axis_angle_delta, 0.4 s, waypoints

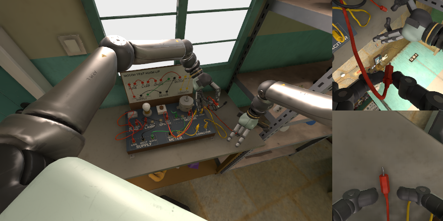R 638 -210 35, -6 2 -100, -94 33 7, 22, tips 0 -21 129, 23 103 129, 0 19 131, -23 100 132. L 627 -19 224, -31 -73 -61, 20 -68 70, 5, tips 0 13 144, 23 -78 145, 0 -10 146, -23 -78 145. Base. Head 22 50. Camera 129 29 685, 59 24 -77, 38 -93 0

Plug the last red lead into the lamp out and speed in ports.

right position: 0.0 0.0 -3.3; rotation: 0.00 -0.02 1.00 1.1; gripper: 2.3; thumb: 0.0 0.0 0.0; index: 0.0 0.0 0.0; middle: 0.0 0.0 0.0; ring: 0.0 0.3 -0.3
left position: 0.0 0.0 0.0; gripper: 0.0; thumb: 0.0 -2.6 -1.5; index: 0.0 0.0 0.0; middle: 0.0 3.9 -2.7; ring: 0.0 0.0 0.0
base: 0.0 0.0 0.0
